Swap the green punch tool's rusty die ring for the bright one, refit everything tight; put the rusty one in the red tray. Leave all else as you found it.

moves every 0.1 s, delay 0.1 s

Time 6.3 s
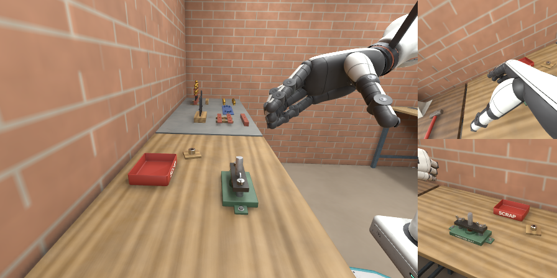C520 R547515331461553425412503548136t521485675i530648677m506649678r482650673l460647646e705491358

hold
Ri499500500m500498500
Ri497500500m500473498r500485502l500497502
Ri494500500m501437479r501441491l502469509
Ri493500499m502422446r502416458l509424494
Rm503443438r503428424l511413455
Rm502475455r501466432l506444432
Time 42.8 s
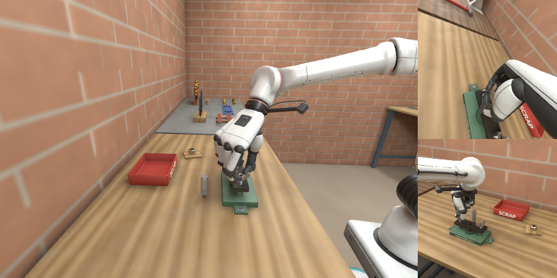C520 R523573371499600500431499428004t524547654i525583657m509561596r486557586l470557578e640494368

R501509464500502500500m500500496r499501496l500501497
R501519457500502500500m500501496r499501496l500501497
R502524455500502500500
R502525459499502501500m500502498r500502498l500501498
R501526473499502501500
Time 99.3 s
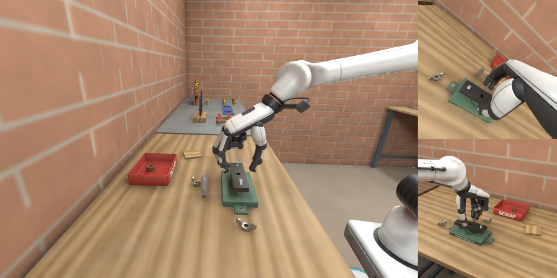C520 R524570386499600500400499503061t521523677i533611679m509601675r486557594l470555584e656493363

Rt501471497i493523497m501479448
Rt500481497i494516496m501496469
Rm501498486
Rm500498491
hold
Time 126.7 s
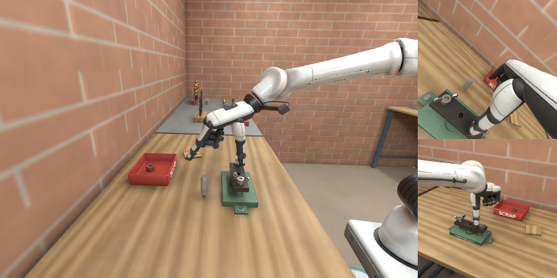C520 R505567392480598498403480484106t523476672i521645677m509562605r486557594l470555585e644493367

R497499498t505515504
R508499500
R518497502t504514503
R516490503
R507485500t498503501
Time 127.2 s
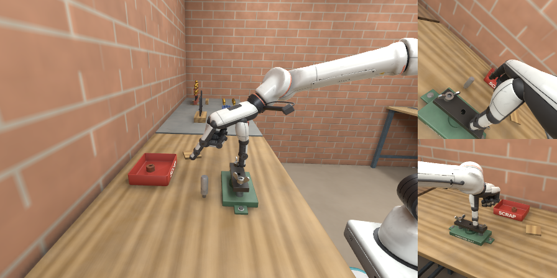C520 R508567392479598497403479485097t525485675i521645677m509562605r486557594l470555585e648493366

R502485488t495497501
R501487474t495496500
R502492464
R503497460
R503503464
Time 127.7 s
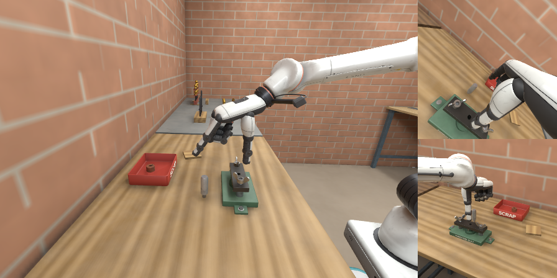C520 R511560383478598497403478486094t522488676i521645677m509562605r486557594l470555585e654493364

R502508472
R501512485
R501513496
R501508500
hold
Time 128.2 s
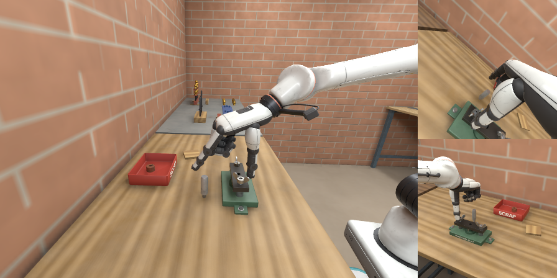C520 R511565371478598498403478486095t522487676i521645677m509562605r486557594l470555585e657493363

hold
R500499495
R498500488
R493500483
R487500483
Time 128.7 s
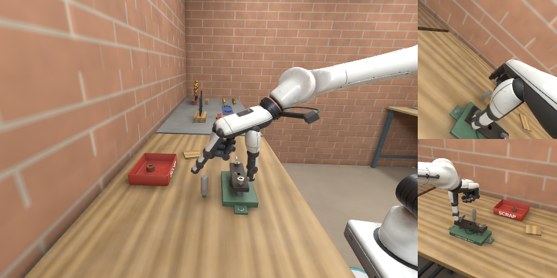C520 R511566368478598497403478486095t521487676i521645677m509562605r486557594l470555585e656493363

R480500489
R476499499t503503501
R478499511
R484499519t500505502
R495499524t497505501
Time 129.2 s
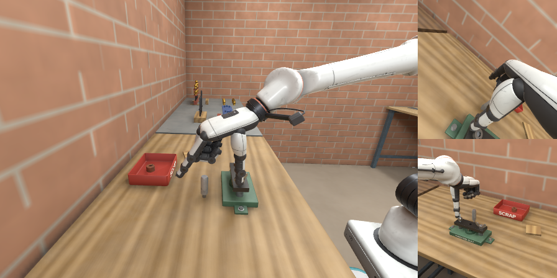C520 R501566365479598497403479486097t525485675i521645677m509562605r486557594l470555585e646493365

R505500525t496504501
R516499521t494502500
R523499513t494498499
R526499502
R524500491t497494498
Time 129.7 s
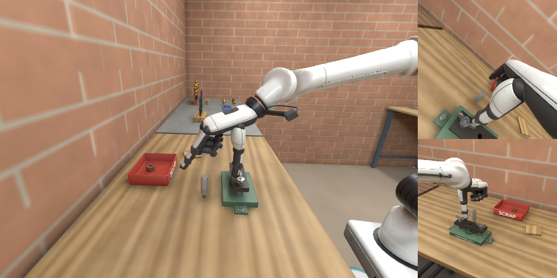C520 R503566375478598497403478486089t523494678i521645677m509562605r486557594l470555585e649493365

R517500481t500494498
R508500476t502495498
R496500476t504498499
R486500480t505503501
R479499488t506506502
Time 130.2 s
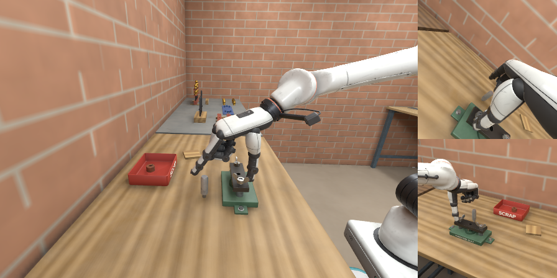C520 R511566368478597497404478486095t517487675i521645677m509562605r486557594l470555585e656493363

R476499498t506506502
R478499510t504507502
R484500520
R494499525t499504501
R505499525
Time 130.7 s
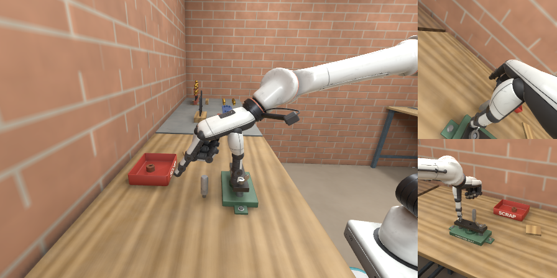C520 R499566368479598497403479486092t526491676i521645677m509562605r486557594l470555585e645493365

R515499520t495500500
R522499512t494499500
R525500501
R524500491t496498499
R518500482t499497499
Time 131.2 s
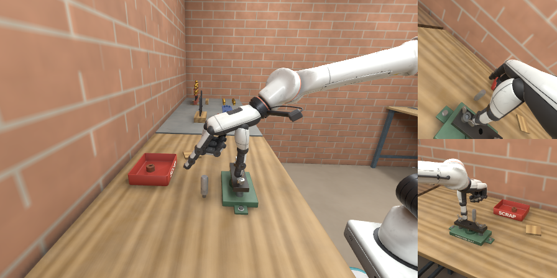C520 R507566375478597497404478486086t521496678i521645677m509562605r486557594l470555585e651493364

R509500476
R497500475t503498500
R486500479t505500501
R478500488t507502501
R475499498t506503501
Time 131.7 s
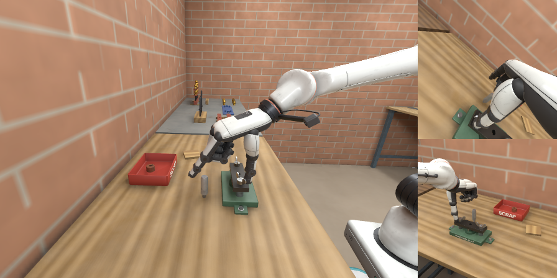C520 R509567365478598498403478486093t518489676i521645677m509562605r486557594l470555585e654493364

R478499510
R484499519
R494499524
R504500525t497502500
R515499521t495500500
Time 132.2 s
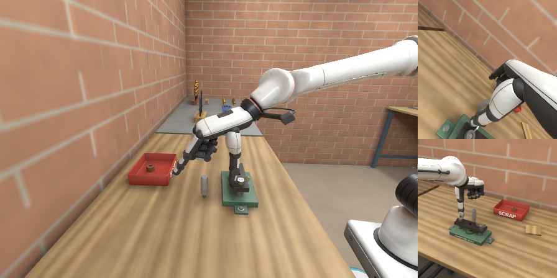C520 R499567369479598497403479486091t526491677i521645677m509562605r486557594l470555585e644493365

R523499514t494500500
R526500502t495499500
R524500491t496498499
R517500481t499497499
R508499476t501497499
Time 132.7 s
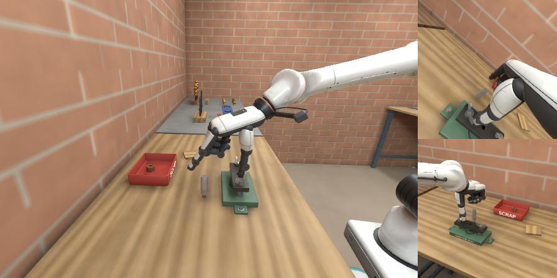C520 R509567374478597497404477486086t519496677i521645677m509562605r485557594l470555585e654493364

R497500476t503497499
R487500479t506499500
R478500487t507501501
R475499497t506503501
R477499510t504504501
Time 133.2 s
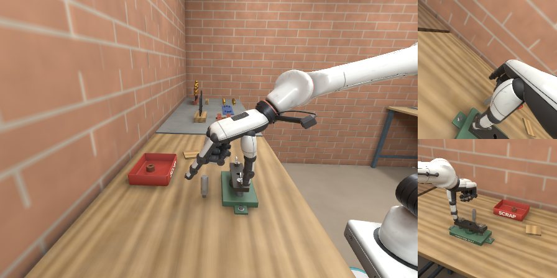C520 R506567364479598498403479486094t521488675i521645677m509562605r486557594l470555585e652493364

R483500519t501504501
R494499524t499504501
R504499525t496503501
R515499521t494501500
R523500514t493500500
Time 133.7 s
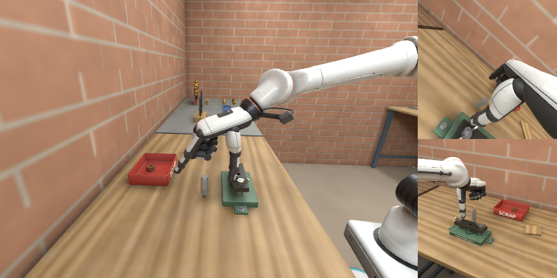C520 R500567372479598497403479486089t527494677i521645677m509562605r486557594l470555585e644493365

R525500503
R524499494
R518499487
R512500483
R506500482t503497499
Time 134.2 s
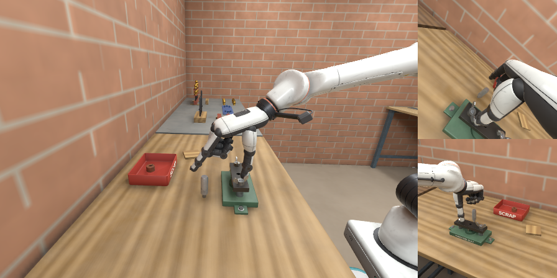C520 R510567374478597497404477486086t519496677i521645677m509562605r486557594l470555585e655493363

R500499482t504498500
R496499486t505499500
R493499490t505500500
R490499494t506501501
R487500495
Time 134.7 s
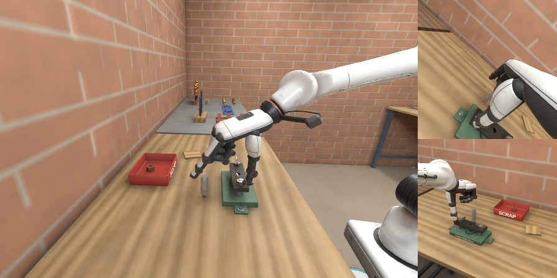C520 R511567366478598498403478486091t519491676i521645677m509562605r486557594l470555585e656493363

R486500497t506504501
R485500500
R487499501
R489499502
hold
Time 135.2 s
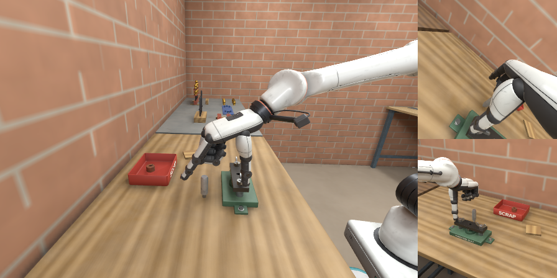C520 R505567364480598497403480485103t523479673i521645677m509562605r486557594l470555585e649493364

hold
Rt499514503
Rt498514503
R496499500t497515505i500497501
R506498500t497512504i500492501
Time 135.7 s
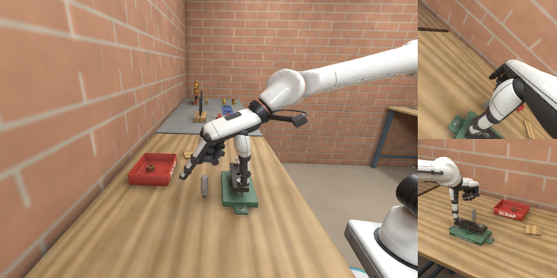C520 R504567365480598497403480485104t524478673i521645677m509562605r486557594l470555585e649493364

R517497501500500502500i500488501
R516490501501499502500t499505502i500489500
R506483502502498501500i500491499
R497485504505495500500i500490500
R493492507508492499500i500489500
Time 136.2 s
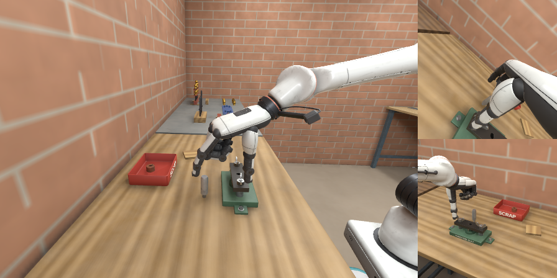C520 R508563365478597498404478484088t521486676i521630678m509562605r486557594l470555585e655493363

R491498508510491499500i500488500
R490500508510490500500i500489499
R490501508510489500500i500489491
R490502509511489500500i501488483
R491502509511490500500i502489480
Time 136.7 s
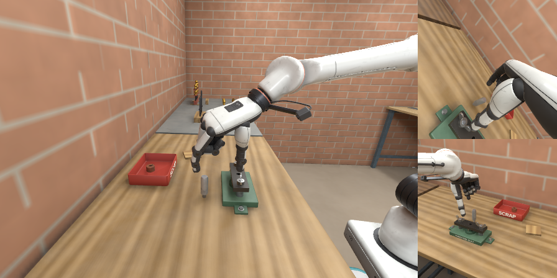C520 R504562369478597512408484464081t521485675i521612676m509562605r486557594l470555585e648493364

R492503508510490500500i502490487
R493504507510490500500t500507502i499501502
R493505507510490501500t500513503i499500504m500500498r500500498l501500498
R493510507509491500500t500508501i500498498m500500501r501500500l501500500
R493515507508492500500t500509499i501498494
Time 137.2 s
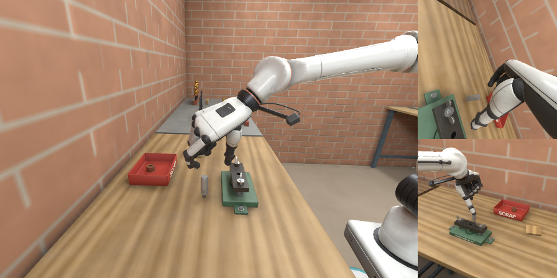C520 R499564374475593527417494444070t521491677i522602662m509562605r486557594l470555585e641493365

R496517505505495500500t500507499i501499496r500500501l500500501
R499515503503498500500t500509499i501497499
R500507501t500512500
R501502500500500501500t500513500i500497500
Rt500514500
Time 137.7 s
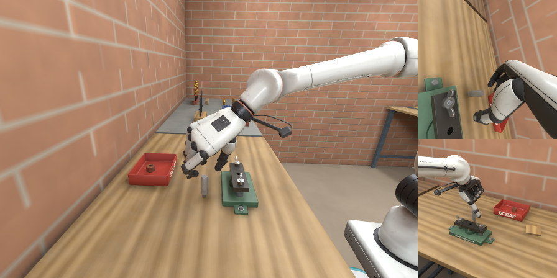C520 R496571377473591533422500437055t522503677i524597656m509562606r486557594l470555585e637494366

Rt501513496
Rt501514488
Rt502516479
Rt501512482
Rt501509489
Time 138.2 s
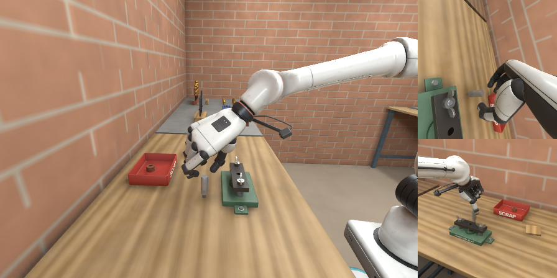C520 R496571377472590533422499438031t523526669i524596656m509562606r486557594l470555585e638494366

Rt498497504i500497499m500500499r500500499l500500499
R501503501t498494505i500499500m499500500r500499500l501500500
R502509501t500499499r500500501
R502513501500501500500r500500501
R501513501t502504495i500501500
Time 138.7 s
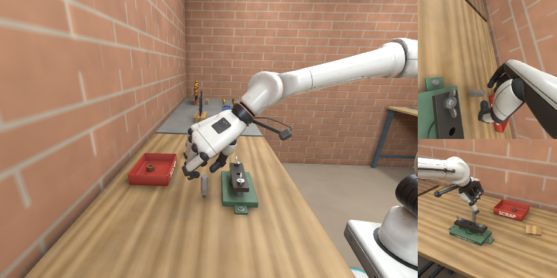C520 R496573377473590533422499438026t522531659i524594656m509562605r486557594l470555585e637494366

R501513500t501504498
R501511500
R501506500
hold
hold
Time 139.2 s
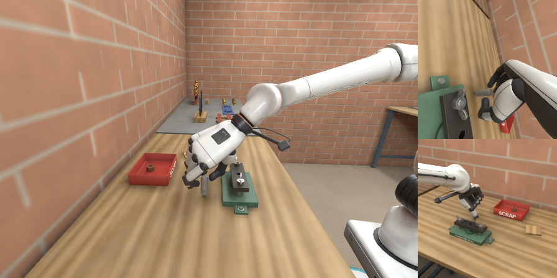C520 R496579377473590533421499438020t524537654i524595656m508562606r486557594l470555585e636494366

Ri500498500
Rt500504500i500495500
hold
Rt500504500i500495500
Ri501495500
Rt500502500i500495500
Rt500502500i500494500
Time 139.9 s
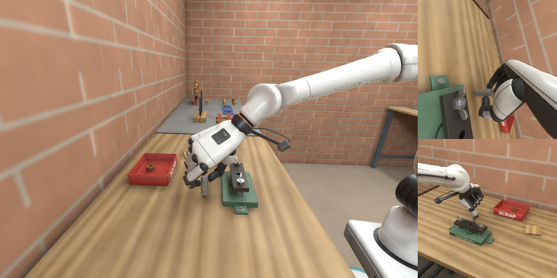C520 R496579377473590533421499438013t524542654i525591657m508561605r486557594l470555585e636494366

Rt500503500i500494500
Rt500503500i501494499
Rt500504500i501494499
Rt500500499i500498499r500500499
R501500501t501504498i501495497m500500497r500501497l500501497
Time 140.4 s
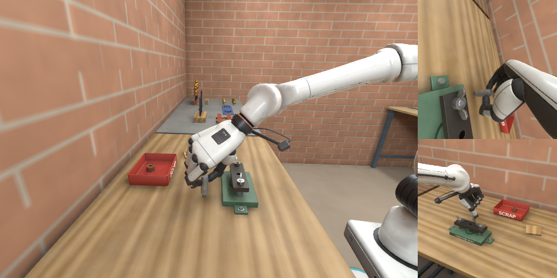C520 R496579377473590533421499438007t524545655i525585657m508561605r486557594l470555585e636494366

Rt501508496i501491495m501500495r500500496l500500496
Rt502510496i502490495r500500496l501500496
R501498500t502511496i502490495m500500495r500500496l501501496
R501491500i502490496m500500495r500500496l501501496
R502481500t501510497r500500496
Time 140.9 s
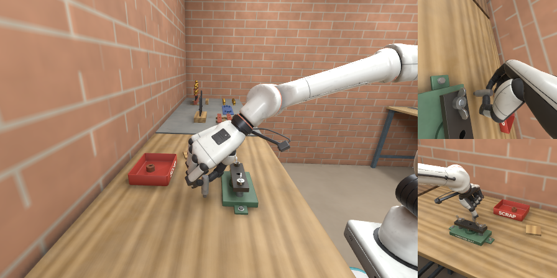C520 R497580377473590533421499438005t525546654i526583656m509561600r486557589l470556580e636494366

R513473505m500500496r500501496l500501497
R527470511m500500496r500501496l500501497
R538470515
R542474517t501510496m500501496r499501496l500501497
R542478518
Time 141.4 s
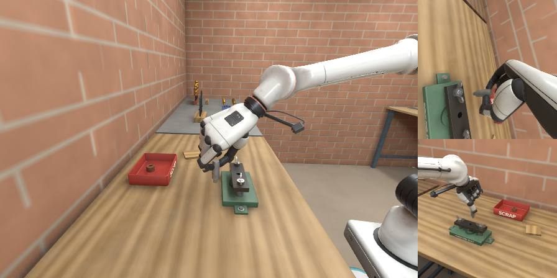C520 R506567381472590533422498438005t525546654i526583657m509562593r486558583l470558575e648493365

R541482517
R529495511m500502498r500502498l500501499
R512510504
R503513501
hold
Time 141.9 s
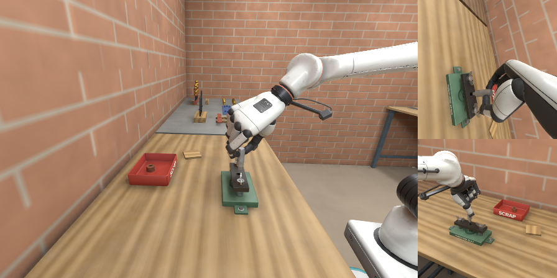C520 R523561387471590533422497438006t524546654i526583657m509564589r486559580l469559573e662493361

hold
hold
hold
R499500501
R498501501
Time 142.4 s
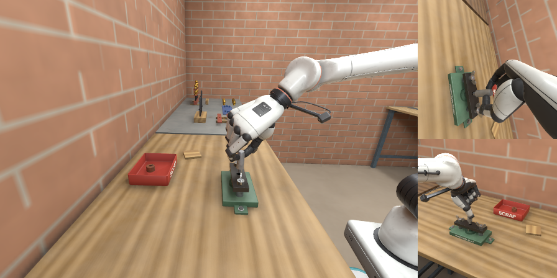C520 R523564387473590533421499438007t524546654i526583657m509564589r486560580l469560572e662493361

R498503500
R499504500
R501505500
R501505500
R501504500
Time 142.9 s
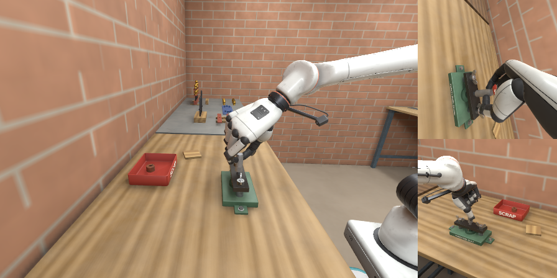C520 R522566387473590533421499438007t524546654i526583657m509564589r486560580l469560572e661493361

R501504500
R501505500
R501505500
hold
hold
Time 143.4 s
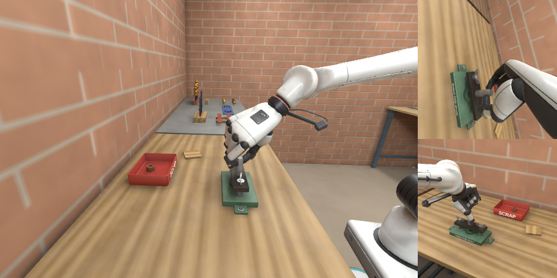C520 R522569387473590533421499438007t524546654i526583657m509564589r486560580l469560572e661493362

hold
R500501501500502500500t501506498i501494498
R500500501500505500500t500501500i500499500
R500500500500507500500t500499500i500501500
R500500500500507500500t500498500i500502500
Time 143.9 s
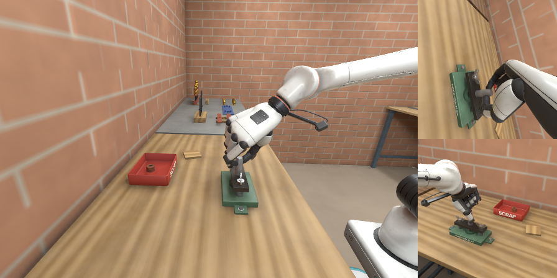C520 R522569387474590534418499442008t524545654i526584657m509564589r486560580l469560572e661493362

R500494500t500498500i500502500
R500487500t501498500i500502500
R501483501499500501500t500491502i499509499m500498505r500498503l500499502
R502483501498500501500t499487502i498514499m500499508r500498509l501497507
R503482502494498501500t495485510i496517506m500499508l500498505
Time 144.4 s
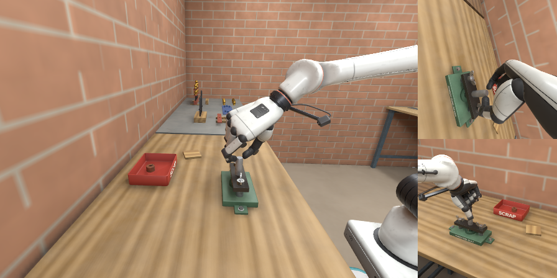C520 R522564387475591534416498446017t524539655i525590657m509563591r486559581l469559574e662493361

R505481502489497502500t496487516i496517517m500500509r500499505l501498507
R506479503485496503500t499486518i498515520m500499508r500500503l501499506
R507477503484495503500t503490511i500508512m500499507r500500503
R508476503484494503500t502496505i501506505r500500503
R508476503483494503500i500503501r500500503l500500501
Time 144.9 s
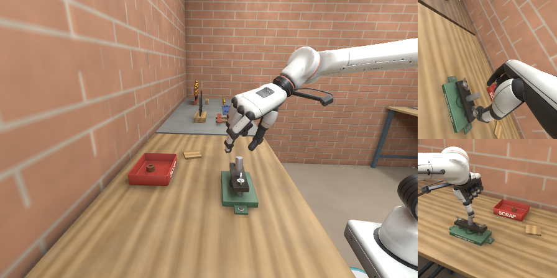C520 R525553387469594512420481442049t523517675i521614677m509562604r486558590l470556583e662493360

R508477503483495503500t501499501r500500503
R507478503484495503500t502497500
R507479502484495503500t499498500
R506481502485495502500
R505486502488496501500
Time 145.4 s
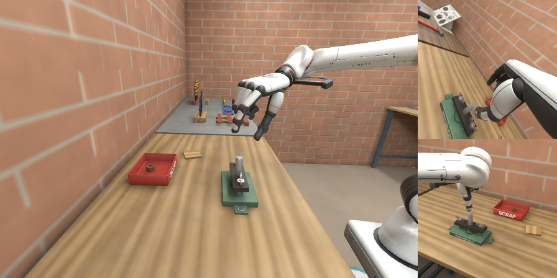C520 R528541386463591484428461443052t524516676i521617678m509562605r486557594l469556584e658493361

R503490501492498501500t499500500
R502495500
hold
hold
hold
R500500500499500500500
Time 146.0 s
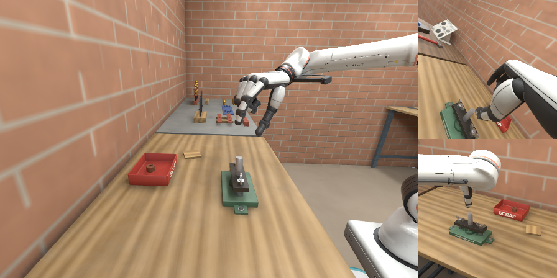C520 R530537386462588472431452446052t522516676i521617678m509562605r486558594l469556584e655493363

hold
hold
R501499500
hold
hold
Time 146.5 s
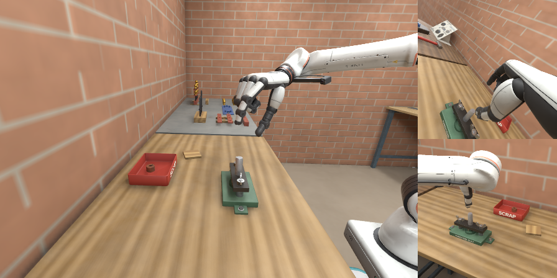C520 R530537386462588471431452446052t522516676i521617678m509562605r486558594l469556584e655493363

hold
hold
hold
hold
hold
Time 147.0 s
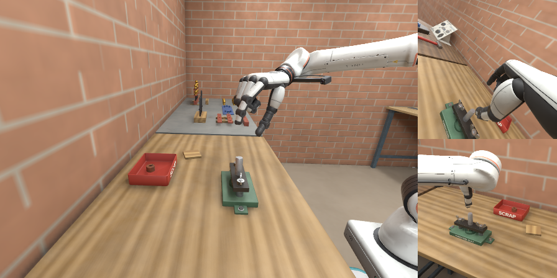C520 R530537386462588471431452446052t522516676i521617678m509562605r486558594l469556584e655493363

done
